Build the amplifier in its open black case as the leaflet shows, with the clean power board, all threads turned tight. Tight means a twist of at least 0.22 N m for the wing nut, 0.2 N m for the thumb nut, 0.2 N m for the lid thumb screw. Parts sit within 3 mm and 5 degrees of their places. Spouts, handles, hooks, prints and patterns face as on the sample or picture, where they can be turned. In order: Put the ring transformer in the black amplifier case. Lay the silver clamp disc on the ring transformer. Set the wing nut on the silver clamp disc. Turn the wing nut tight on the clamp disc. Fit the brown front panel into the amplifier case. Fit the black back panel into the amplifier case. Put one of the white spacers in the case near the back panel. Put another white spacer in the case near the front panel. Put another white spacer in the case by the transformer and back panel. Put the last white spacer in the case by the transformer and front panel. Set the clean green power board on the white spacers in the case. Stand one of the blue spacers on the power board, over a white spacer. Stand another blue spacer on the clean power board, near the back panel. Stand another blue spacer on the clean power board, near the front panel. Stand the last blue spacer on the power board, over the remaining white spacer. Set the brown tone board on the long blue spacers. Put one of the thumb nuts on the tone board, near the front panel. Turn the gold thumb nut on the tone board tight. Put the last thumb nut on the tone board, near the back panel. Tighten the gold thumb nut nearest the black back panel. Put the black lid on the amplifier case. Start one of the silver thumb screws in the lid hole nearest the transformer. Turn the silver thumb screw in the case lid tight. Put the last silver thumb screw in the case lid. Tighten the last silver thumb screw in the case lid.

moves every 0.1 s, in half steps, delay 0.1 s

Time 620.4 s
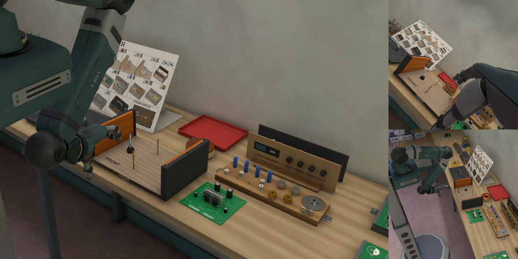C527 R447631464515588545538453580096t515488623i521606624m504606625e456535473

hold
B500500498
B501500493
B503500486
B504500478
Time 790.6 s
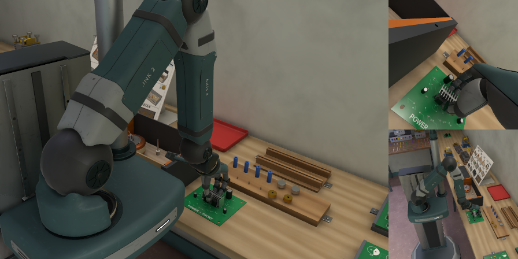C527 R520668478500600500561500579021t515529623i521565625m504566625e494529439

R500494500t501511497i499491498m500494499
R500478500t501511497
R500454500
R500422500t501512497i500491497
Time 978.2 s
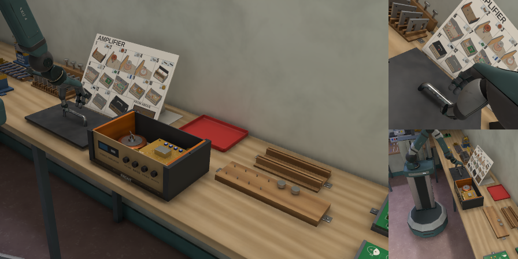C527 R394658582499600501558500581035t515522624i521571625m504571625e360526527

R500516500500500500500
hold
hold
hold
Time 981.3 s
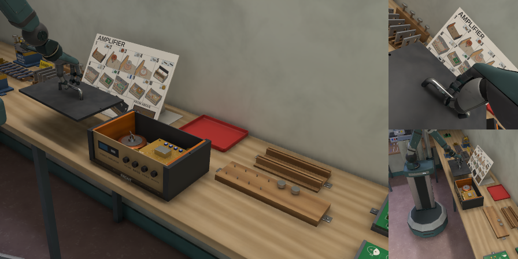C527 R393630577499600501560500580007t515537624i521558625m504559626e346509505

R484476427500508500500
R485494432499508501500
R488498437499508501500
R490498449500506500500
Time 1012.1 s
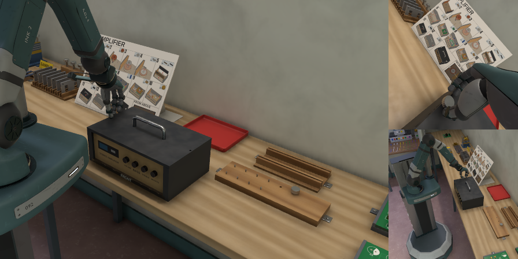C527 R433640546500600500524500597030t513523625i521568625m504568625e417516465

R538498456500512500500t502501500
R577500472501520501500
R582502494499518501500t499500500m499493498
R536502524499506501500m500494498
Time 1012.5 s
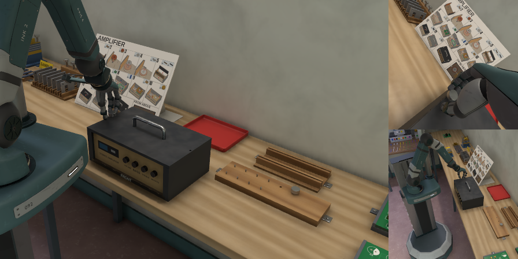C527 R440639540500600501530499595032t516525625i522573626m504571626e420515463

R470500544500490500500m500498500
R424500530500482497500m500500501
R415496500500482500500t504502500m500501500
R458478487500492500500t507505499
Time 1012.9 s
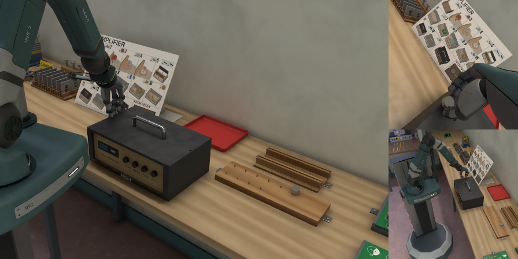C527 R433640546500600500524500597031t512523625i521568625m504568626e416516465

R510460490500502500500t502502499
R539458491500510500500
R541466492500510500500t499500500
R527482494500506500500
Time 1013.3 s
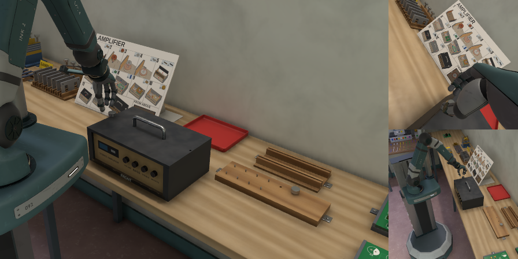C527 R435632543500600500526500597028t516526624i521568625m504569625e417512459

R511494498
hold
hold
hold
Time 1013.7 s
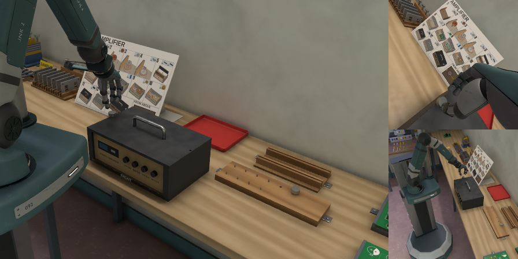C527 R437631543500600500527500596028t515526624i521568625m504569625e417512458

Rt500496501i500506501m500496498
Rt500485502i498518502m500484487
Rt500472501i496527501m501477470
Rt501469499i495531498m502480459
Rt500475497m502491467
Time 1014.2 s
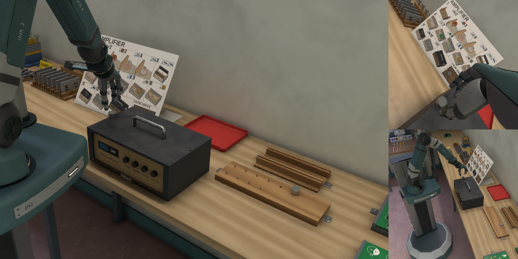C527 R437631543500600500527500596047t515507626i518589627m505549604e417512458

Rt500486497i498511497m501499480
Rm500499490
Rm500499495
hold
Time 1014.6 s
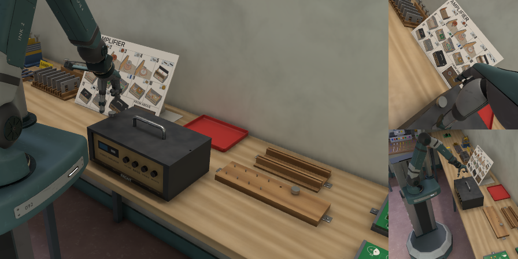C527 R437631543500600500527500596072t515488623i516605624m506544576e417512458

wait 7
Rt500510502i499483502
Rt500512502i499482502
Rt500514501i500484501
Rt500511500i500489500
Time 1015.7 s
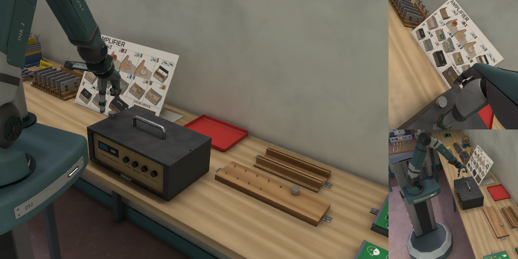C527 R437631543500600500527500596055t515497625i515590626m506543575e417512458

Rt500509500i500489500
Rt500510500i500489500
Rt500510500i500489500
Rt500509500
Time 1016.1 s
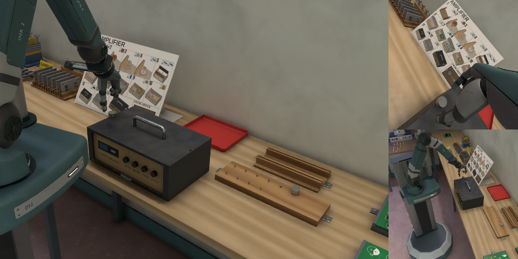C527 R437631543500600500527500596036t515509625i515577626m506543575e417512458

Rt500509500i500494500
Rt500509500i500495500
Rt500509500
Rt501508499i501489498m500500499
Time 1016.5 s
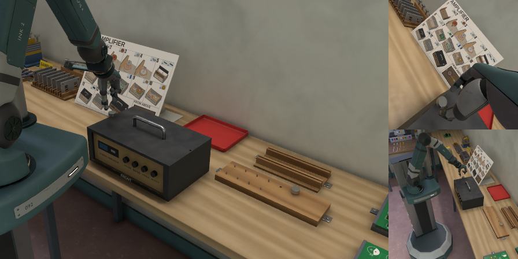C527 R437631543500600500527500596022t515520625i515570626m506543575e417512458

Rt500503500i500499500
Rt500502500
hold
Rm500500501
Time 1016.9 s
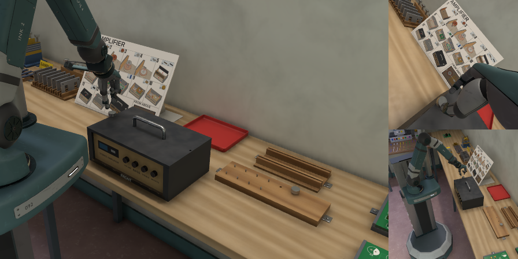C527 R437631543500600500527500596016t515525625i515567626m506543574e417512458

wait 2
R500504500
R500512500
R501518499
R501522499
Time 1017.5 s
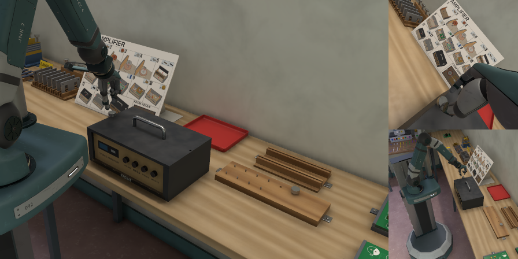C527 R437633543500600500527500596016t515525625i515568626m506543575e417513460

R501522499500502500500
R501522499
R501522499
R503520500
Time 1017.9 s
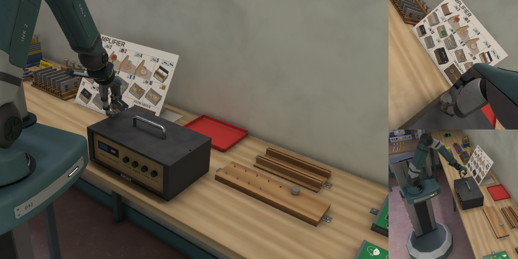C527 R438637543500600500528500596016t515525625i515568626m506543575e418515463

R500514500
R500506500
hold
hold
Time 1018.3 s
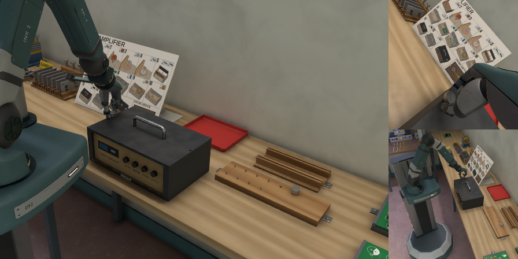C527 R438640543500600500528500596016t515525625i515568626m506543575e419516464

R500500500t500506500i500494500
hold
Rt500506500i500494500
Rt500503499i500496499
Rt500509497i501490497m500500498
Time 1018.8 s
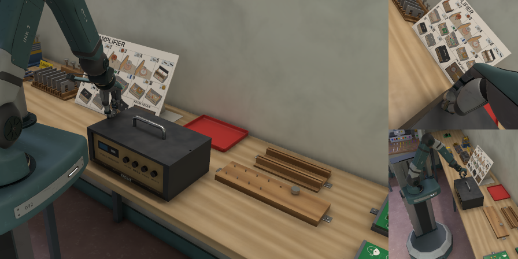C527 R438640543500600500528500596009t515530624i515564626m506543573e419516464

Rt501514495i502484495m500500497
Rt501517495i503482494
Rm500500497
Rm500500497
Rm500500497
Rm500500497
hold
Rm500500497
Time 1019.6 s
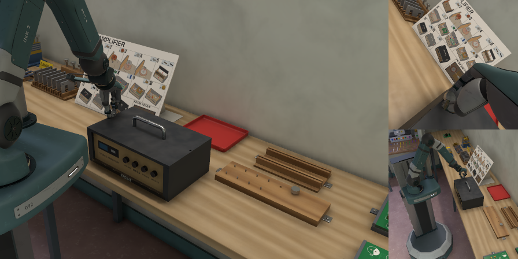C527 R438640543500600500528500596009t515530624i515564626m507544567e419516464

hold
Rm500500497
hold
Rm500501497
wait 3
Rt501510497i502490497m500500501
Rt500497500i500503500m500500502
Rt499495500i501505500m500500503
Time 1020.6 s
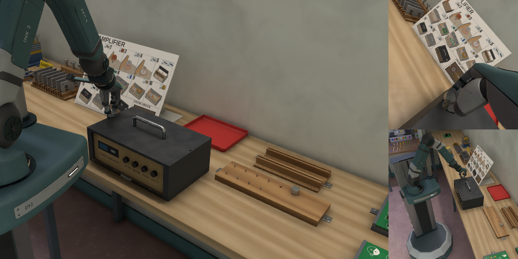C527 R438640543500600500528500596010t516529624i516565626m507544564e419516464

Rt494497500i506503500m500500503
Rt488501500i511499500m500500503
Rt485506500i513494500
Rt489508500i510492500m500500502
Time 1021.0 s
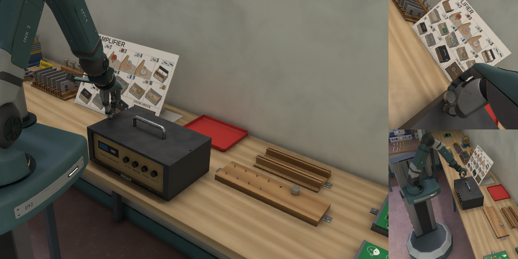C527 R438640543500600500528500596013t505528625i526566626m507544567e419516464

Rt498510500i503490499
Rt508514499i496487497
Rt513516498i492484495m500500501
Rt514510499i493488496
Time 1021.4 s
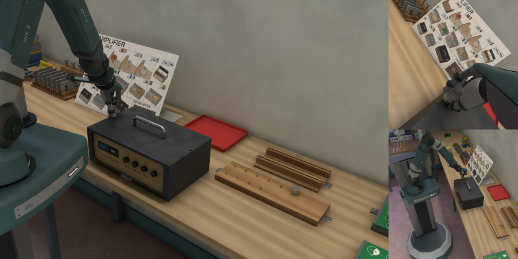C527 R438640543500600500528500596000t503536625i529557626m507544569e419516464

Rt514510498
Ri493489495m500500501
Rt514511496
Rt515512496i493488494
Rt517513495i494488494
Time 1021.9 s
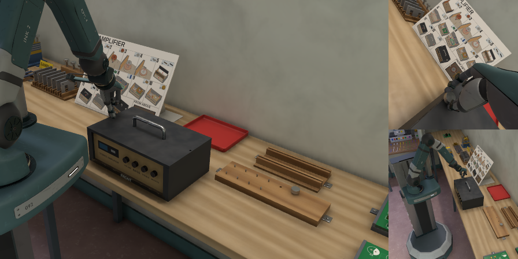C527 R438640543500600500528500596002t502535624i525559626m507544570e419516465

Ri494487495
Rt518515495
R504498496500502500500
Rt514498501i496504500
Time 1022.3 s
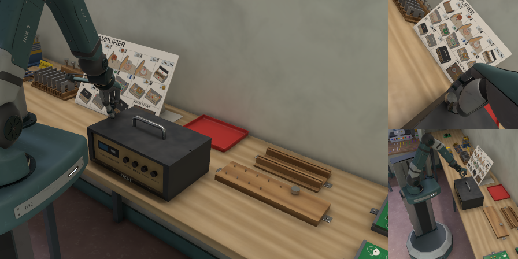C527 R437640543500600500527500596006t503532623i518561626m507544570e419516465

Rt514495501i497506500
R507498496t512495501i497507500
Rt500496500i502504500
Rt490499500i509500500
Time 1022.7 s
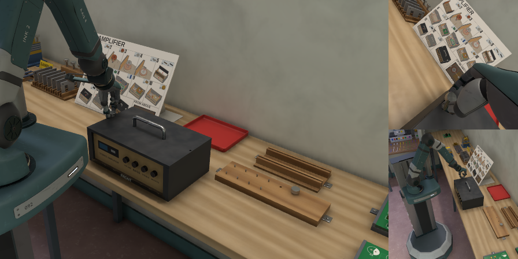C527 R438640543500600500528500596014t517527624i515568626m507544570e419516464

Rt484504500i514495500
Rt485508500i514493500
Rt493510500i506491499
Rt504513499i498488498
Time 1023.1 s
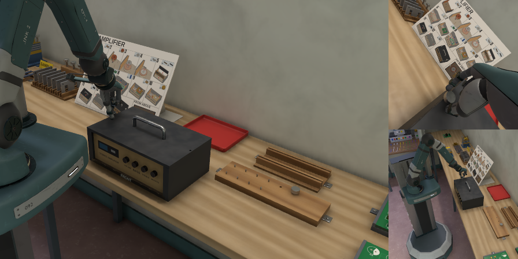C527 R438640543500600500528500596009t500530625i530563626m507544570e419516464

Rt511516498i492484496
Rt515510499
Ri494489496
Rt514509498i494489495
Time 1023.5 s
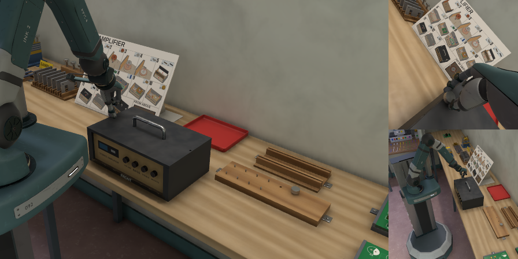C527 R438640543500600500528500596000t503537624i528558626m507544570e419516464

Rt514509497i494489495
Rt515510496i494488494
Rt516511496i494488494
Rt516514495i494487494
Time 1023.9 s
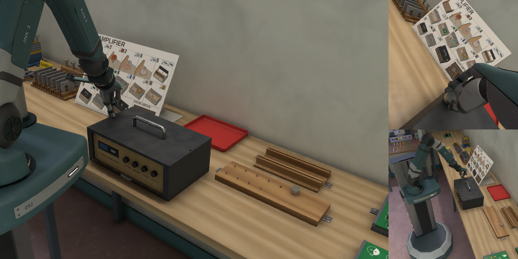C527 R437640543500600500528500596003t504534624i524559625m507544570e419516464

Ri494487495
Rt517516495
Rt513515496
Rt512509498i499491497
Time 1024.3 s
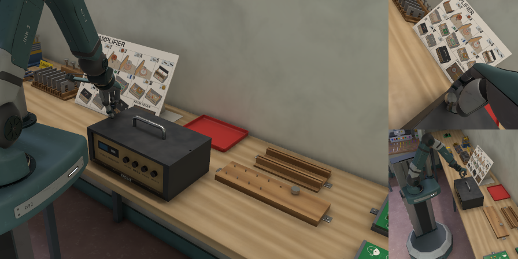C527 R437640543500600500528500596007t505532623i518562625m507544570e419516465

Rt513499501i498502500
Rt513494501i497507500
hold
Rt503497500
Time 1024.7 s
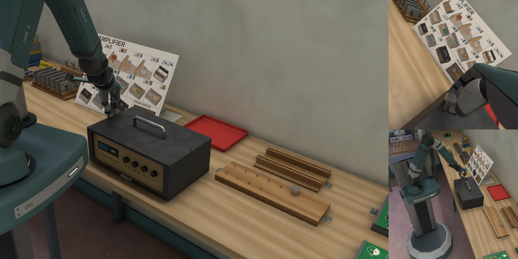C527 R437640543500600500528500596013t515528624i515567626m507544570e419516464

Rt499498500i500501500
Ri501501500
Rt500501500i501500500
Rt499500500m500500502
hold
Rt499499500
R500490500m500500502
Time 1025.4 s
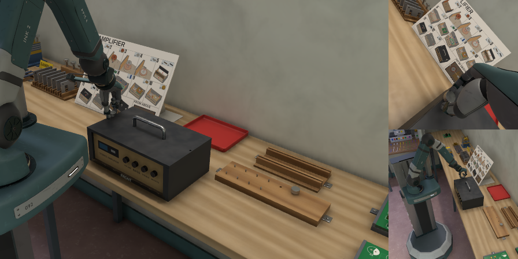C527 R438640543500600500528500596016t515526624i516569626m507544571e419516464

R500474500
R500452500
R499436499m500500501
R499438499
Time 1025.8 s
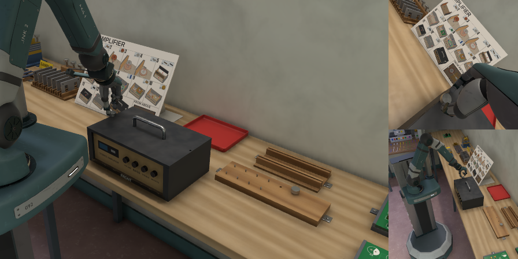C527 R438633543500600500528500596017t515525624i516569626m507544573e417512458

R500454500m500499501
R499476501
R499492501
R500498500
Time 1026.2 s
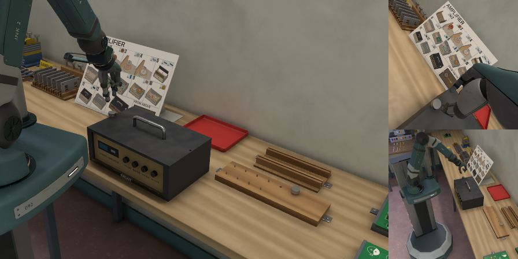C527 R438624543500600500528500596016t515525624i516569626m507543574e416510454

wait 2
Rt500498500i500502500m499500501
Rt500490502i500510502m499502514
Rt500479502i501522502m498512534
Rt500469499i501528499m498542547
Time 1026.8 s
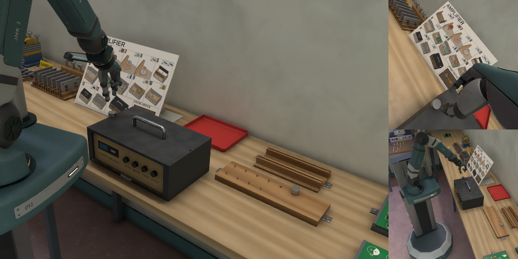C527 R438624543500600500528500596024t515520625i516575627m506543582e416510454

Rt501474498i504525497m497555537
Rt500482497i505517497m500547518
Rt500491498i504509498
Rm501513500
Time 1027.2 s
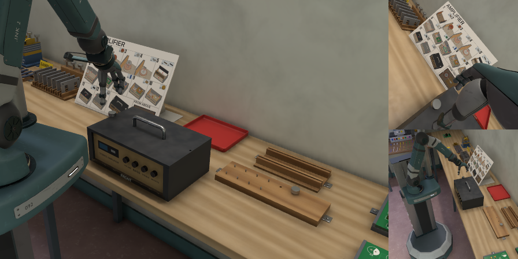C527 R438624543500600500528500596095t515490624i520604625m504597626e416510454

hold
Rt500501500i500499500m500501499
R512500495500502500500t500511501i500484501m500489499
R532500487500508500500t500513501
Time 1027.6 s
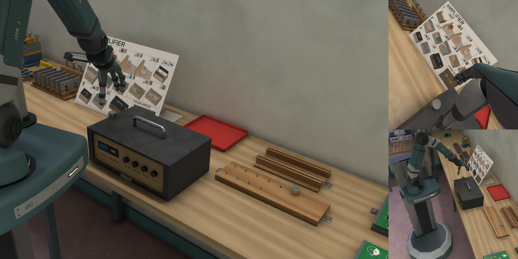C527 R438624543500600500528500596096t515489623i521604624m504604625e416510454

R557500477500514500500t500514500i500486500m500487500
R582500468500520500500t500512500i500488500m500487501
R598500464500522500500t500513500i500487500m500487500
R603498461500524500500t500514500i500487500m500488500
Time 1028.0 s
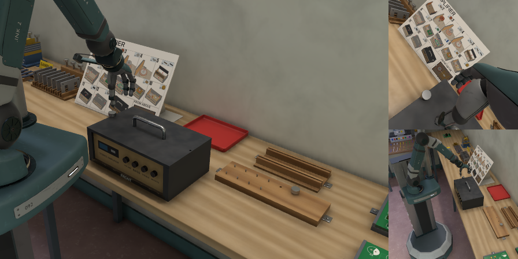C527 R451625538500600500539500592065t515506624i521585625m504587625e420510452

R606498458500524500500t500512500i500488500m500488500
R606500458501524499500t500510500i500495500m500489500
R606500458501524499500t500503500i500496500m500495500
R608500457499524499500t500502500m500496500
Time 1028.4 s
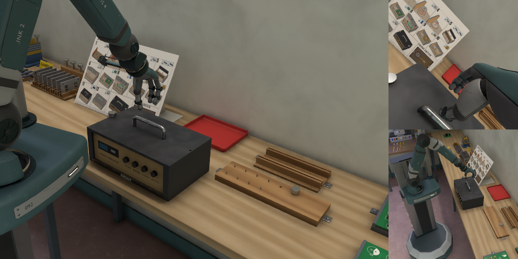C527 R472624529500600501555500583038t515520624i521572625m504573625e426510450

R608500457499522499500t500503500
R606500458499522499500t500505499i500497499
R605500457500522500500t501518496i500489497m500494498
R606500458501522499500t500506499i500496499m500498499
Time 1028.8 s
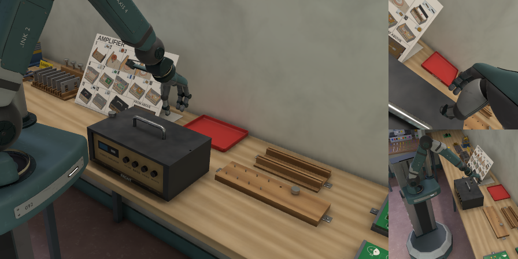C527 R494624521500600500568500573032t515523624i521570625m504570625e434513449

R605500457500520497500t501513497i500492499m500495499
R605500457499518499500t499491502i500507502m500503501
R605502457499518499500
R605506457500518500500
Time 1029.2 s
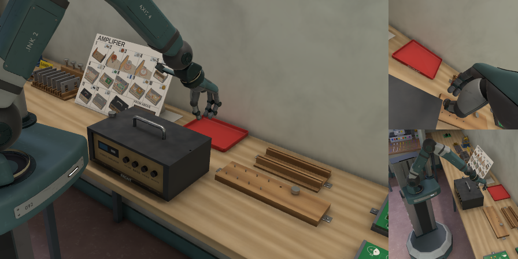C527 R516624512500600500578500562021t515531623i521566624m504567625e444517449

R601518458501518499500
R598534461501516499500
R593544462500514497500
R590550462499514499500
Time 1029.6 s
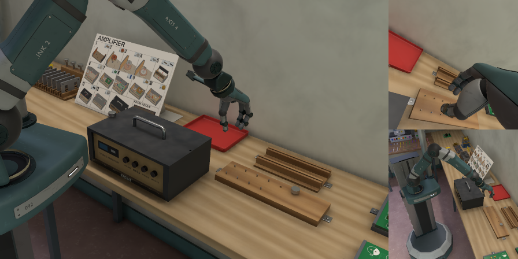C527 R537630504500600500586500552032t515523624i521571625m504570625e456525449

R589552464500512500500
R590554465501512499500
R590554465500512497500
R589552464500512497500
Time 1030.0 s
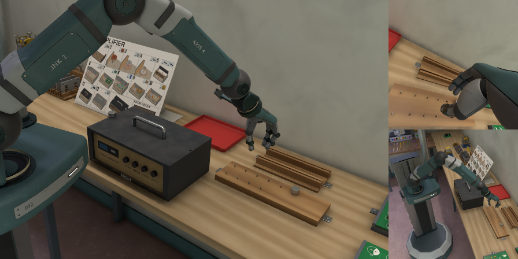C527 R556641497500600500590500543032t515523624i521571625m504570625e469538449

R588550465501510499500
R583550466501510499500
R569542471501508499500
R547530480
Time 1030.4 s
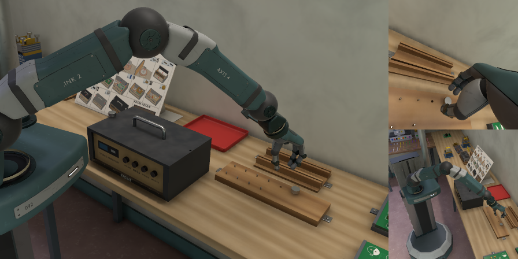C527 R574652489500600500593500536032t515523624i521571625m504570625e479554448

R527516488500502497500
hold
hold
R500498500500500500500
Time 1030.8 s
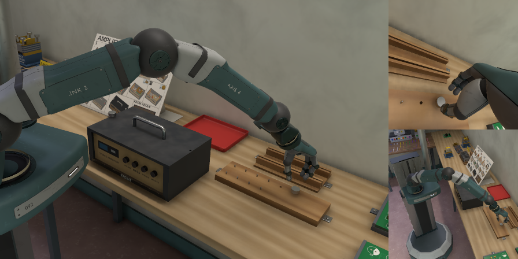C527 R579655487501600500594499535032t515523624i521571625m504570625e481558447

hold
R500500500
R500508500
R501522501
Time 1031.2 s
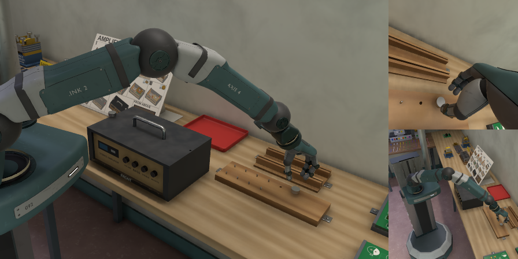C527 R579655487500600500594500535032t515523624i521571625m504570625e481558447

R503538500
R503548500
R501546499
R500532500500500500500
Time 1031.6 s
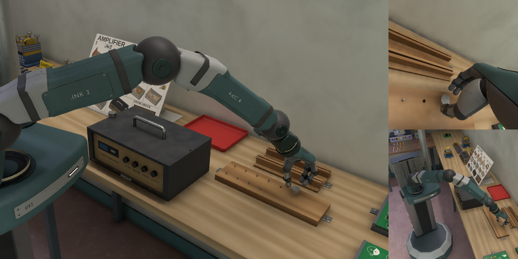C527 R579663487500600500594500535032t515523624i521571625m504570625e483565448

R500518500
hold
hold
hold
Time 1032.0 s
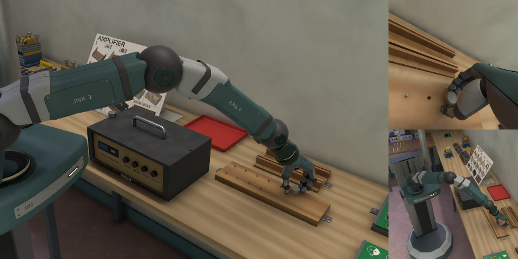C527 R580666487500600500594500535032t515523624i521571625m504570625e484567448

Rt501505500i500496500m500496500
hold
Rt500505500i500496500m500496500
Rt500504500i500495500m500496500
Rt500504500m500496500
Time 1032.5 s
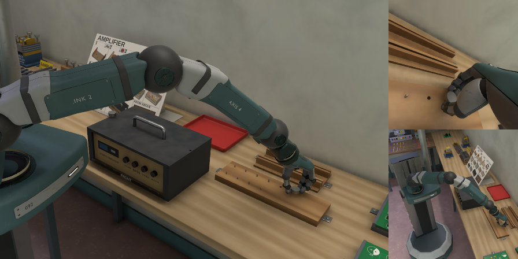C527 R580666487500600500594500535024t515528624i521567625m504566625e484567448

Ri500495500m500495500
Rt500499500i500497500m500501500
Rt500503499i500498499m500499499
Rt501508498i500497499m500499499
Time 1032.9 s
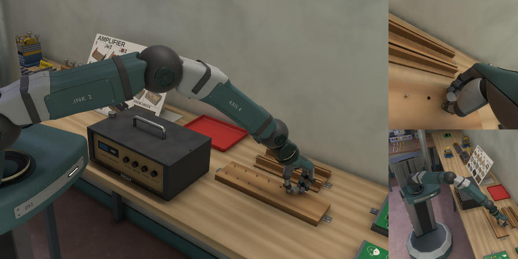C527 R580666487500600500594500535021t515528625i521563626m504564625e484567448

Rt501510497i500496498m500497499
R499496499t501507498i500497499m500498499
R500482500i500496499m500497499
R500466500t500506499
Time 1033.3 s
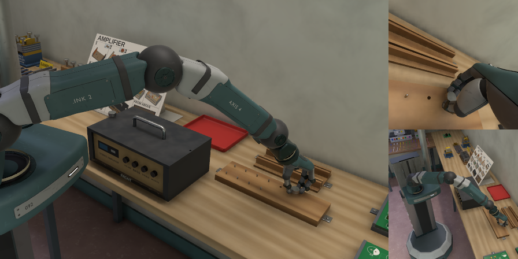C527 R579666487500600500594500535019t515530624i521563625m504564625e483566448

R497448500
R489436500
R460432504500498500500
R432438509500494500500
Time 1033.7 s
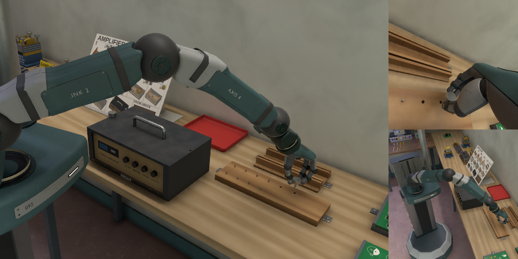C527 R578655487500600500594500535019t515530624i521563625m504564625e479554447

R412450511499492501500t501508498i500495499
R403460511500492503500t501509498m500497499
R401466511500492503500t501510497i500494498m500496499
R396466512500492500500
